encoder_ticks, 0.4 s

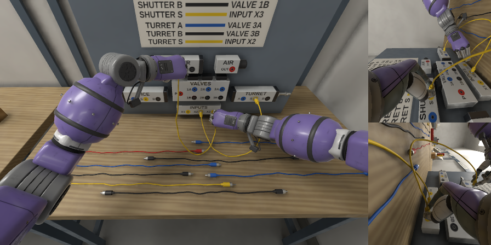R joints 91 40 -100 69 31 17 -15, 672 -131 52, 83 12 -55, -1 98 20, 1, tips 16 35 124, 16 59 126, 7 44 64, -10 42 57. L joints 71 19 -31 92 53 -51 -69, 670 20 251, 83 -10 -55, -1 98 -20, 2, tips 15 -36 124, 16 -60 125, 7 -45 64, -10 -43 57. Torso joints 441. Base. Head 0 45. Camera 164 0 527, 71 0 -70, 0 -100 0
3083,2501,914,2830,2398,2236,1882,1,16,35,124,16,59,126,7,44,64,-10,42,57,2859,2263,1696,3092,2653,1467,1258,2,15,-36,124,16,-60,125,7,-45,64,-10,-43,57,441,0,0,2048,2048,2556

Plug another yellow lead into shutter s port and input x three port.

3095,2489,894,2806,2392,2257,1899,0,16,43,122,16,51,124,7,44,65,-10,42,57,2867,2265,1696,3075,2676,1470,1236,0,16,-41,122,16,-54,124,7,-44,63,-10,-43,57,441,0,0,2048,2048,2556
